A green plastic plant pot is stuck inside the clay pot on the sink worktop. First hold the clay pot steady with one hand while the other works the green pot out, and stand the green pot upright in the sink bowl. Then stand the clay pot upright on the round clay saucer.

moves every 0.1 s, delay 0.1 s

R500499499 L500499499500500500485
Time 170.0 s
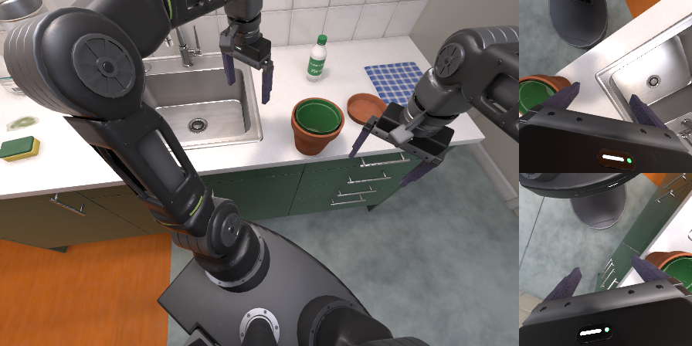C561 R568614314500600500420500560110e575537231 L493613375500600500420500560110e456538300

R499504503503496500500 L505500496500495500500
R498512510506490500500 L513501492500488499469
R497517513509486499500 L518501490500484498500
R496519515510485499500 L519501490500483499460
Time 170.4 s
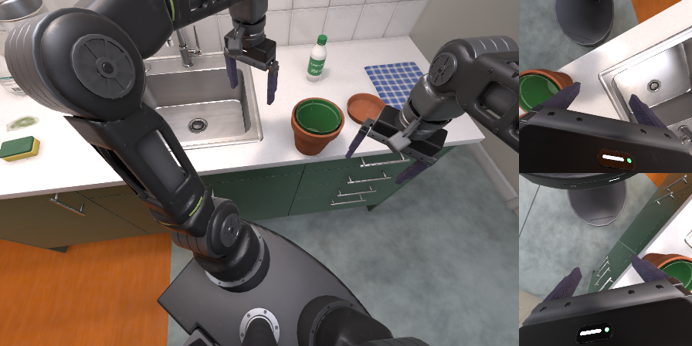C561 R567618319500600508413496549110e575537230 L498614373501600500412501547099e456538299

R496518515510484500500 L520501490500483499465
R496518516510484500500 L520502490500483498460
R496518516510485500500 L519502489500483498467
R496518515510485499500 L519501489500482498461
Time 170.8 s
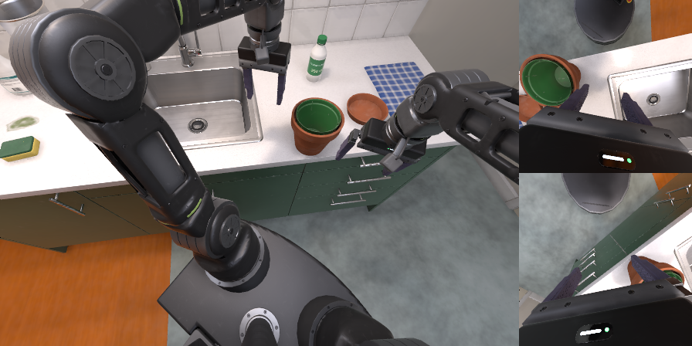C561 R565627326497598522404491525110e576537230 L506615369503600500402503522063e457538299

R496517515510485499500 L519501490500482498500
R495517515510485500500 L519502490500483499464
R495518515510485500500 L519502490500483499500
R495518515510484500500 L519502490500483498500
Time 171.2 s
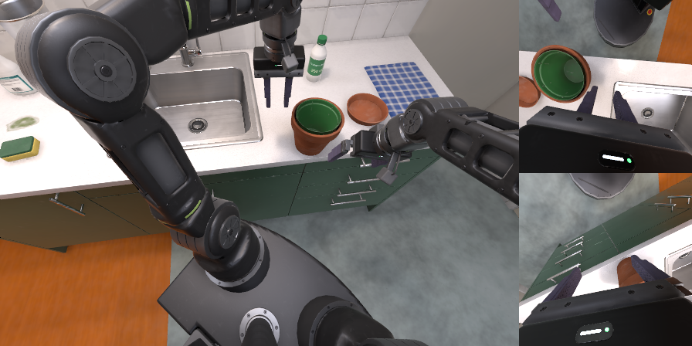C561 R563635334491594534401490501110e578538233 L515616365505600501400505495027e458538300

R495517514510485500500 L519502490500483498500
R495517514510485499500 L520501490500483498500
R493518513510485500500 L519501490500482498500
R493518513510485500500 L518502490500482498500
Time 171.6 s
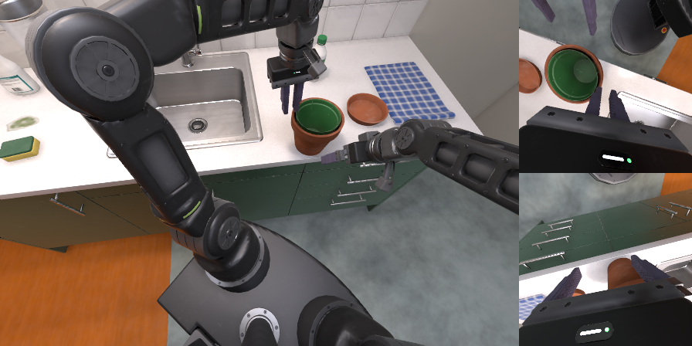C561 R560644340482588544403492475110e581540238 L524617361507600503406507468018e459538301

R493518512510485500500 L517501491500485499500
R493518511510485500500 L514501492500487499500
R493517510509486500500 L509501494500491499500
R493515508508488500500
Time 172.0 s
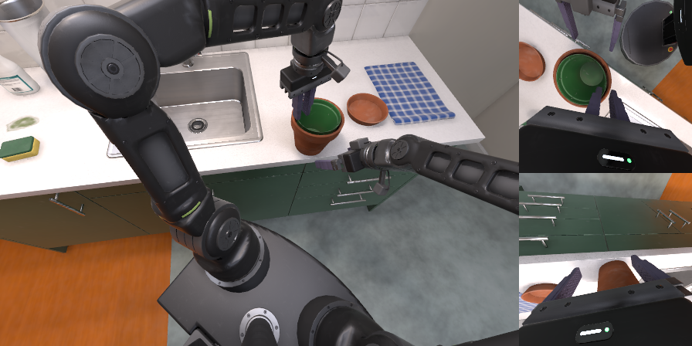C561 R557652346471581551412498453110e590546244 L530618359507600504414508450018e460538302

R495509505506492500500 L501499499
L500499499
hold
R499499499500500500500
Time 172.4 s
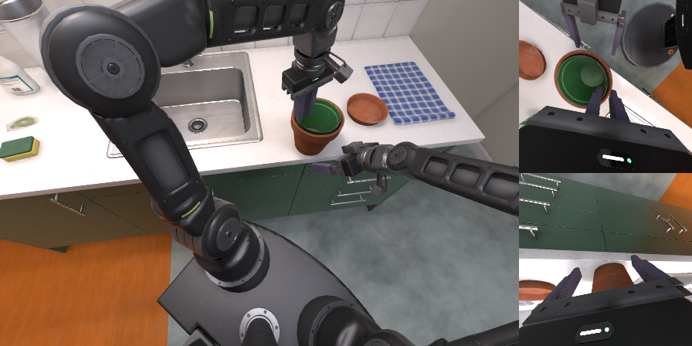C561 R556654347467579552415500447110e595550246 L530618358507600504414509450018e460538302

hold
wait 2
R500499499
L499498498
R500498498
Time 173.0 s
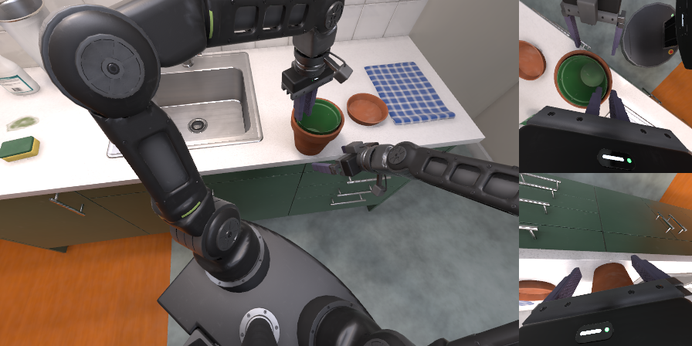C561 R556654347467579552415500447110e595550246 L530618358507600504414509450018e460538302

hold
hold
R498501501501500501500
R493506510506500503500
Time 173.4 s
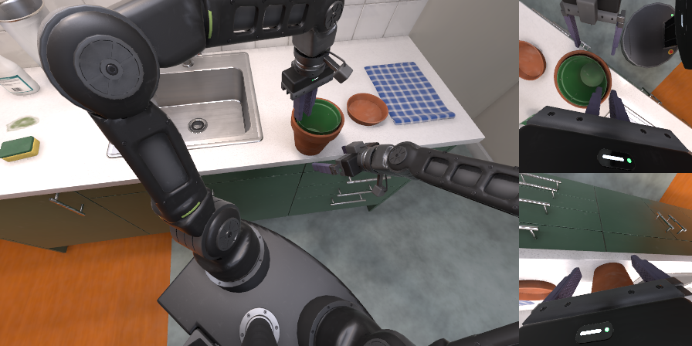C561 R556654347467578553415500447110e595550246 L530618358507600504414509450018e460538302

R488511519511500506500 L500501499
R487510521512500508500 L500508499499500502500
R488507519511500507500 L500515499498500503500
R489504517510500506500 L500515499499500502500
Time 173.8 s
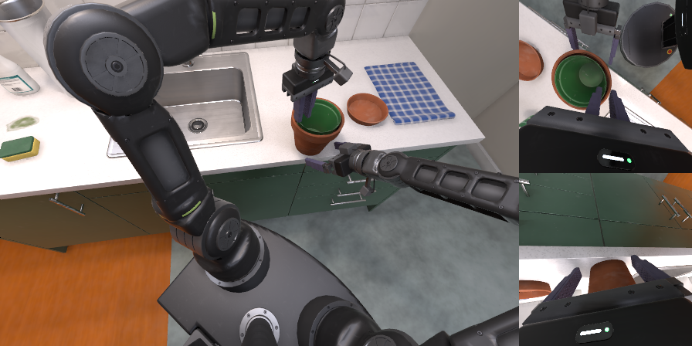C561 R550659356460566564415500447110e606562252 L530622358505600503414506450018e461538304

R489501515509500505500 L499513499
R490499513508500505500 L499512499
R491499512507500505500 L499511499
R495500507505500503500 L500506499
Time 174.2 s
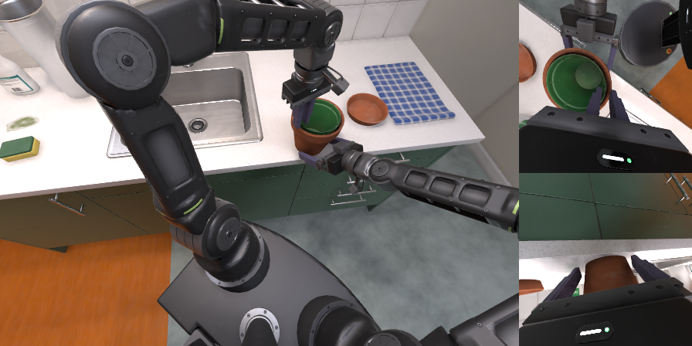C561 R546659363455554571415500447110e613574255 L530628358504600502414505449018e462539306

hold
hold
R500499499500500500480 L500500499500500500482
hold
hold
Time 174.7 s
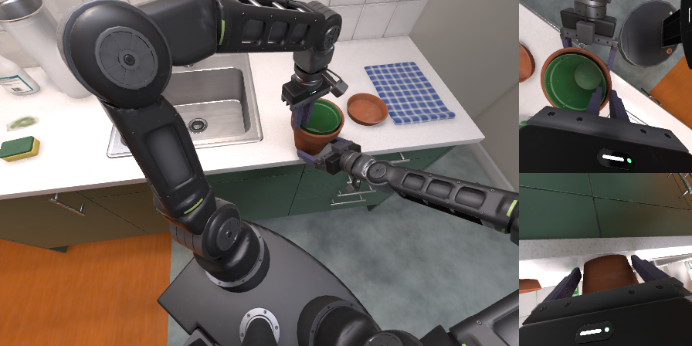C561 R546659363455553572415500447110e614576255 L530628358504600502414505449018e462539306

hold
hold
hold
hold
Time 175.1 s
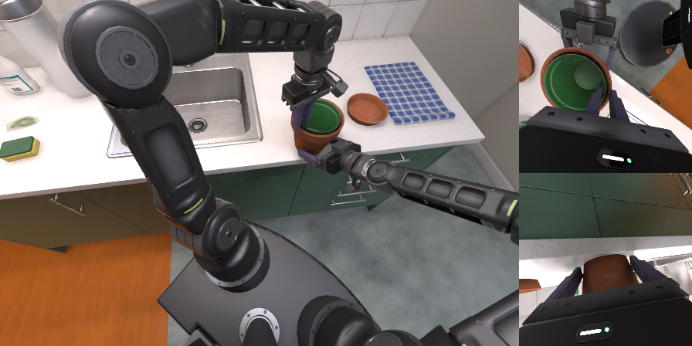C561 R546659363455553572415500447104e614576255 L530628358504600502414505449013e462539306

hold
hold
hold
hold
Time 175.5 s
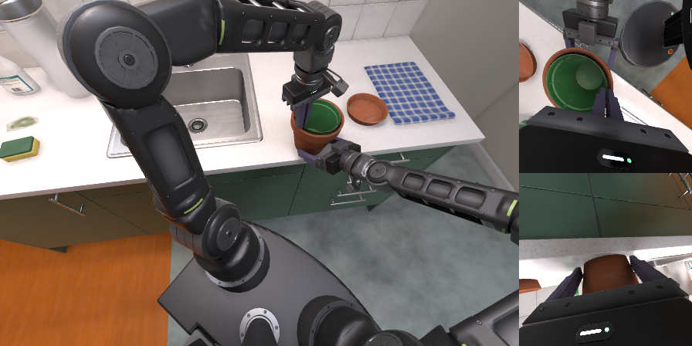C561 R545659363455553572415500447104e614576255 L530628359505600503414506449005e462539306

hold
R500500500 L498498498
R500501500 L499495499
L500494499
L501492499
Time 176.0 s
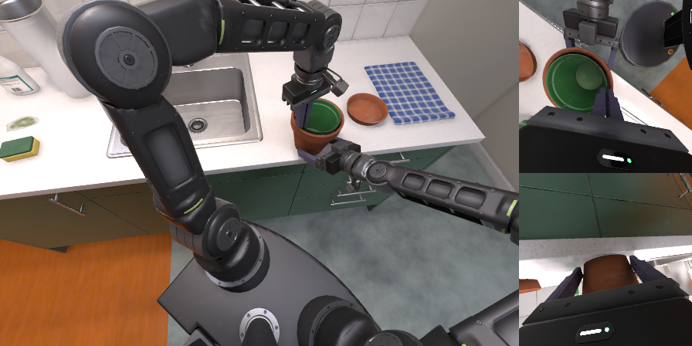C561 R545659363455552572415500447104e615576255 L530628359505600503414506449005e462539306

L501492499
L501492499
L499492498
L498493498
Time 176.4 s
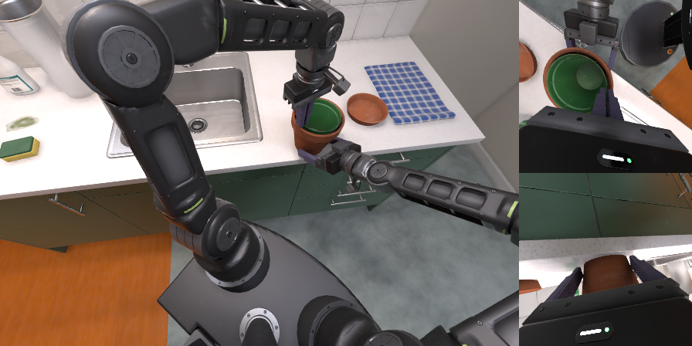C561 R545659363454552572415499447104e615577255 L531627359504600503414505449005e463539306

L496493497
L495494496
L495494496
L496494496
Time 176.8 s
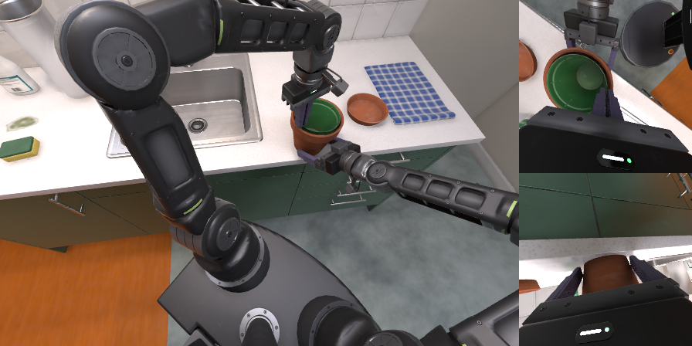C561 R545659363454552572416500446104e615576255 L530627358505600503414506449005e462538305

R503501500
L499493498
L501492499
L502492499
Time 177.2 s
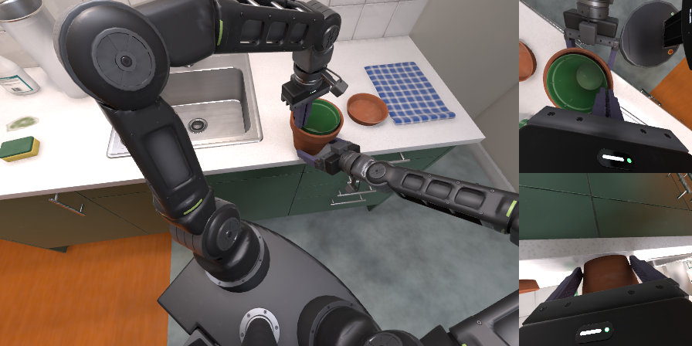C561 R545659363454552572416499446104e615576255 L530627358505600503414506449005e462539306

L502493499
L502493499
L500493499
L499494498
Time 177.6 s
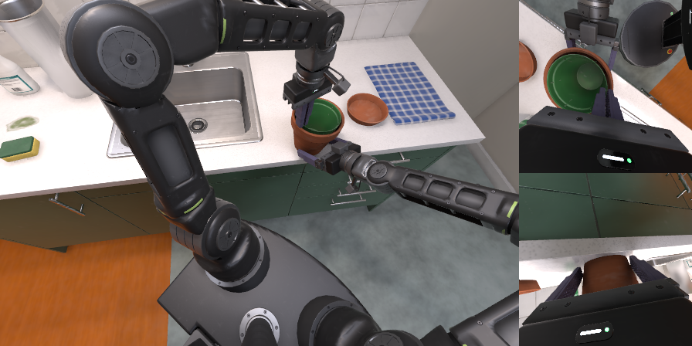C561 R545659363454552572415499447103e615577255 L531627359505600503414505449005e463539306

L497494497
L496494496
L495494496
L495494496
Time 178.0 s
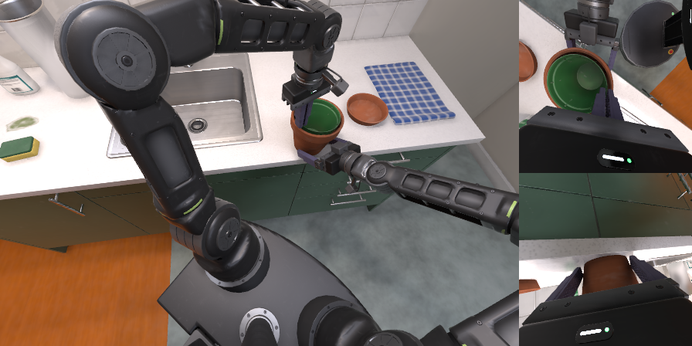C561 R545659363454552572416500446103e615576255 L530627358505600503414506449005e462538305

L497493497
L499493498
L501493499
L502493499
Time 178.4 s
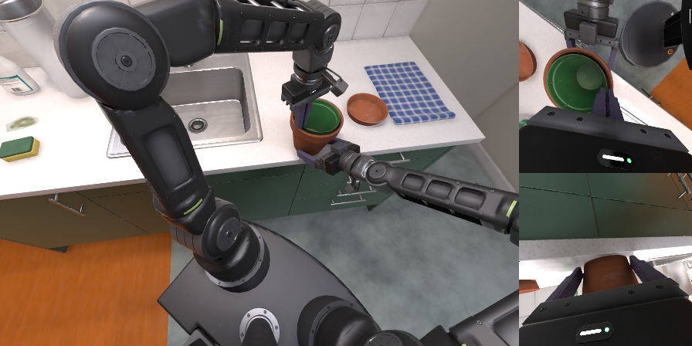C561 R545659363454552572416499446103e615576255 L530627358505600503414506449005e462539306

L502493500
L502493500
L500493499
L499494497
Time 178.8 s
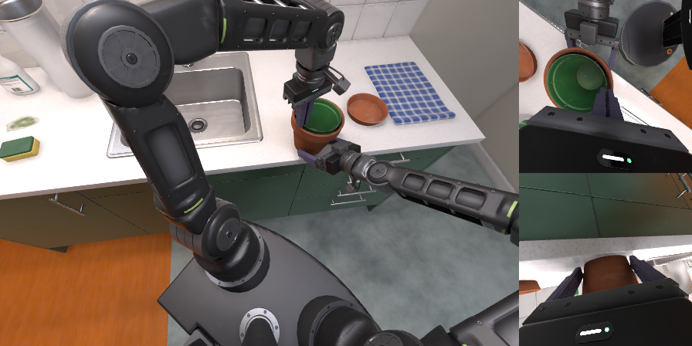C561 R545659363454552572415499447103e615577255 L531627359504600503414505449004e463539306

L497495496
L495495496
L495495496
L495494496
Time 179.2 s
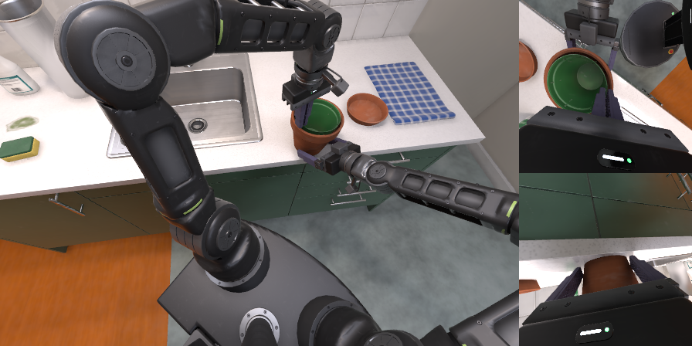C561 R545659363454552572416500446103e615576255 L530627358505600503414506449005e462538305

L497494497
hold
L500493499
L502493499
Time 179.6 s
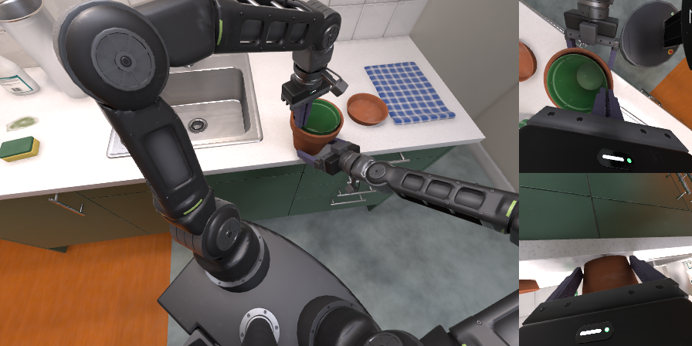C561 R545659363454553572416500446103e615576255 L530627359505600503414506449005e462539306

L502493499
L502494499
L500494499
L498494498
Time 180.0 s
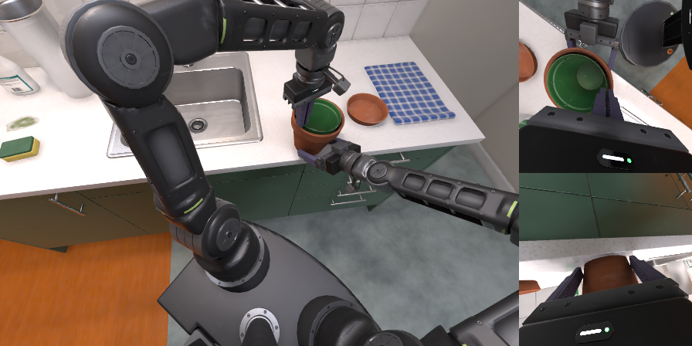C561 R545659363454552572415499447103e615577255 L531627359504600503414505449004e463539306

L497495497
L495495496
L495494496
L495494496
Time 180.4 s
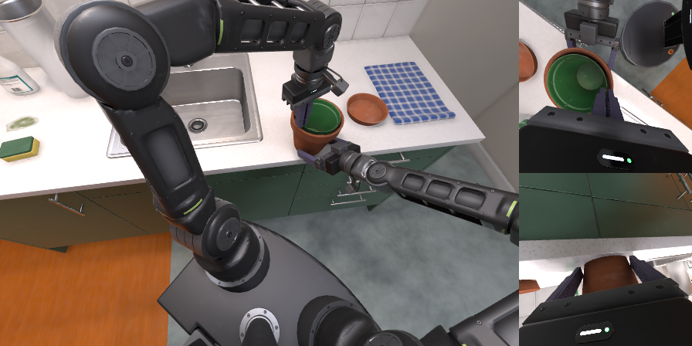C561 R545659363454553572416500446103e615576255 L530627358505600503414506449005e462538305

hold
L498493497
L500493499
L502492499
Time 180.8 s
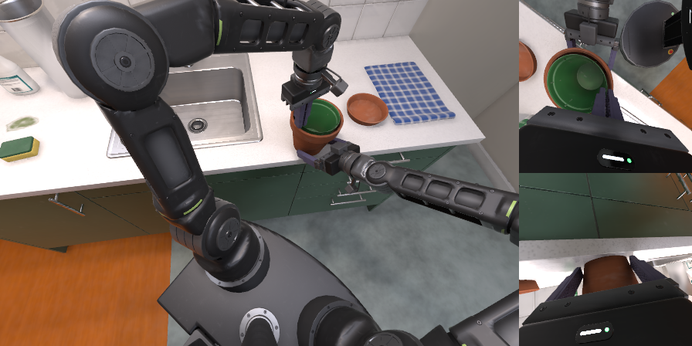C561 R545659363454553572416499446103e615576255 L530627358505600503414506449005e462539305

L502492499
L501493499
hold
L498494498
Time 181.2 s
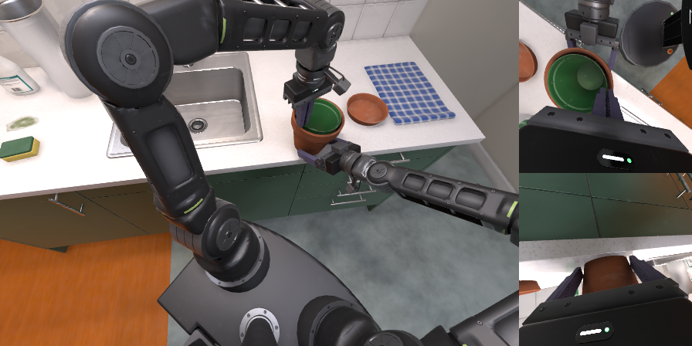C561 R545659363454552572415499447103e615577255 L531627359505600503414505449004e463539306

L496494497
L495494496
L495494496
L495494496
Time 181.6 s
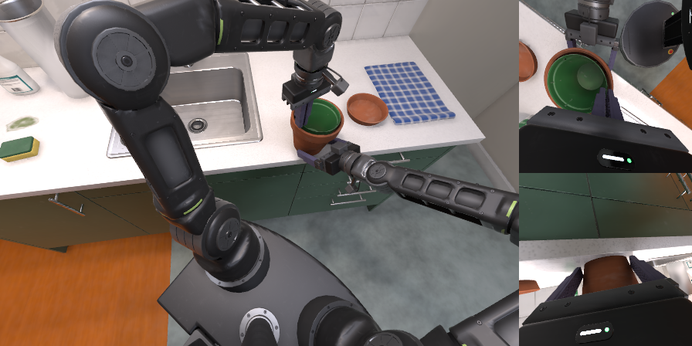C561 R545659363454552572416500446103e615576255 L530627358505600503414506449004e462538305

L497493497
hold
L500493498
L502493499
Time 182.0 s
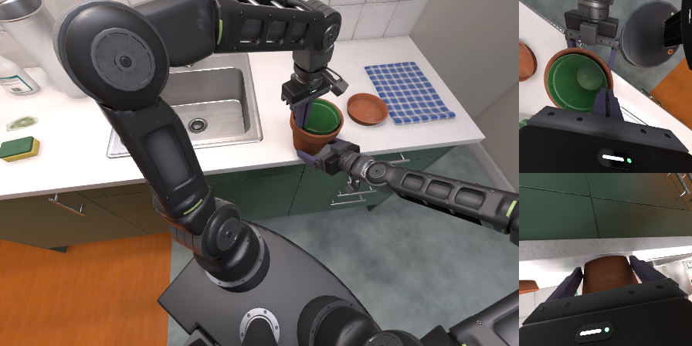C561 R545659363454553572416499446103e615577255 L530627358505600503414506449004e462539305

L502492500
hold
L500493499
hold
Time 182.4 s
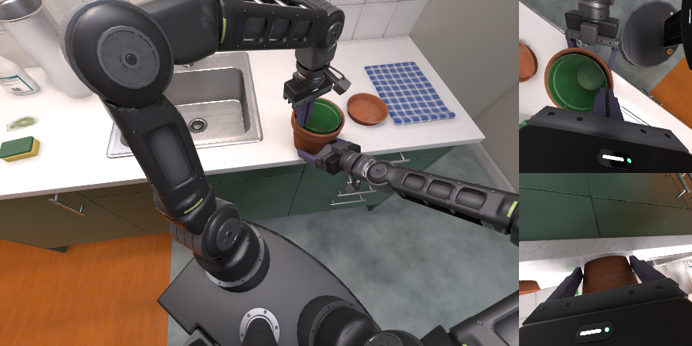C561 R545659363454552572416499446103e615577255 L531627359505600503414505449004e463539306

hold
hold
L498487498503500495500
L497474497505500491500
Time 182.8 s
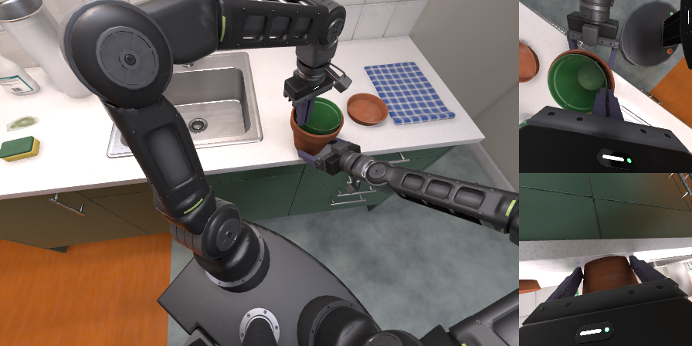C561 R545660363455553572416501446102e614576255 L531623359508600504414509450004e461538303

L496464497505500491500
L496459499504500493500
L496457501
L495457502501499499500
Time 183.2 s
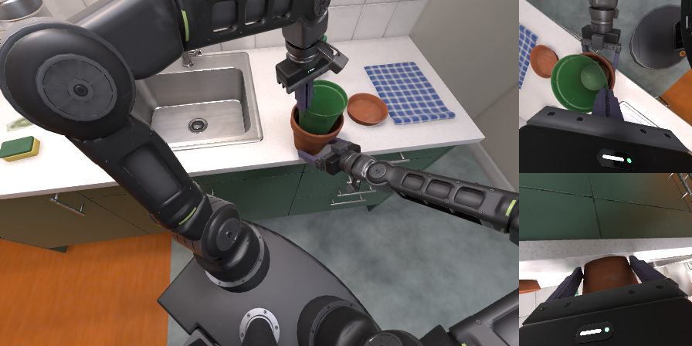C561 R546660363455553572416501446102e615576256 L529606359518598510416520451004e456537294

L489460505501497500500
L480467508500494500500
L467482514500489500500
R500498500500501501514 L455496519500484500500
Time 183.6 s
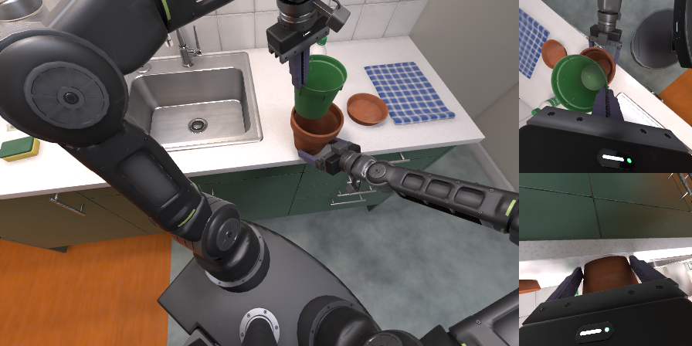C561 R546660363455553572416501446102e614576256 L520593363516598512421520442004e454537292

L450503520501482500500
L450507521501483500500
L453513521500485500500
L455519521500486500500
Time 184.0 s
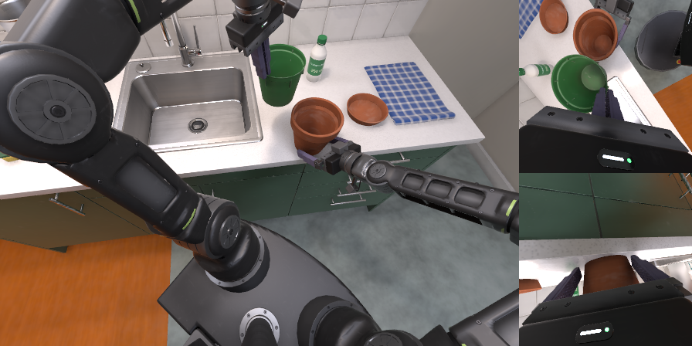C561 R546660364455553572415500447110e615576256 L498597373513598515438520424004e452537287

R500500499500500500500 L457524520501487500500
L459526520501488500500
L460527520501489501500
R501499497499500500500 L460528520501489501500
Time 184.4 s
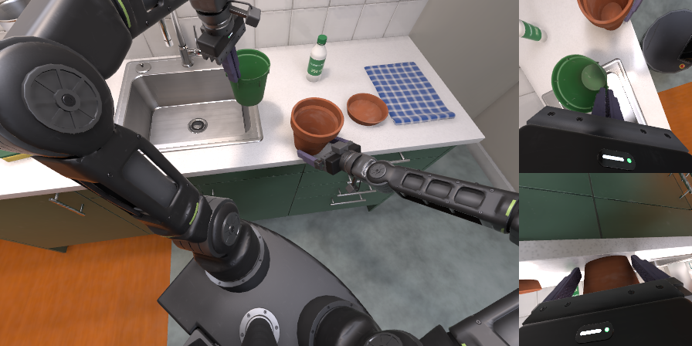C561 R546660363455553572415500447110e615576255 L480609382510598518454520414004e452537288

R507499487497500498500 L460529519500489500500
R513498476494500496500 L460529519501488500500
R517496470493500495500 L463532518501488500500
R519493468492500495500 L467536515501488500500
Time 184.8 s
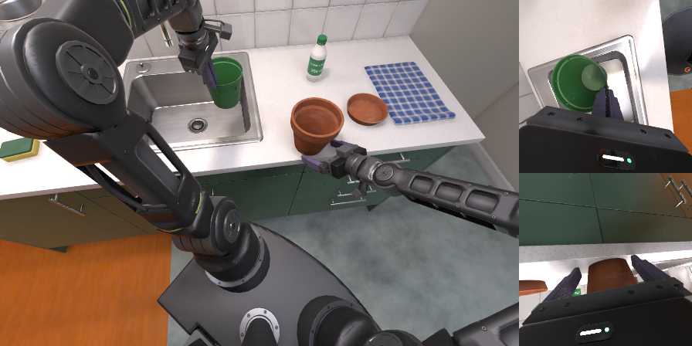C561 R551659355458560568415501447110e612567249 L462623391507598519470520407004e453538295

R519489468491500495500 L475542512501492500500
R518484468491499495500 L483547509501496500500
R517483471492499496500 L491551504
R515484475494500496500 L497552501
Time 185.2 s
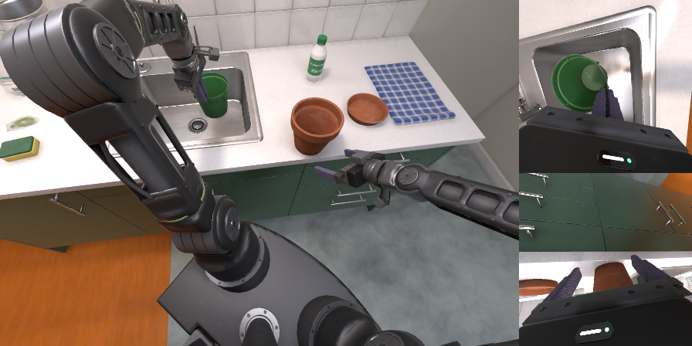C561 R559653342463571560415500447110e606555236 L453644396505598520478520405004e453541306

R512488481495500497500 L500551499
R507492486496499498500 L501549499
R503495492 L502542499
L502534498
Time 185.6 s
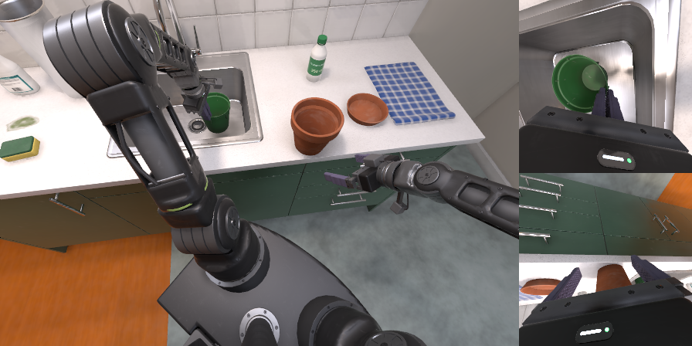C561 R563649336465575556415500447110e602550230 L453666396505598520478521405004e454546317

L502524498
L501515498
L501506499
L501501499
